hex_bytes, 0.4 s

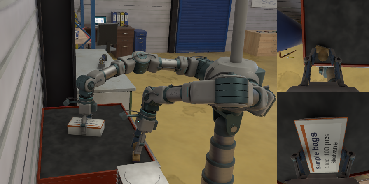R -210 624 1216, 0 100 0, 9 0 100, 84. L 17 587 1003, -26 96 -7, -27 0 96, 40. Base. Camera 1541, 1 34 94, 100 -4 0

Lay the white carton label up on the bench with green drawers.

7F28007AC7F97F48002D68068017CE7F97FA7FDFFF800800800
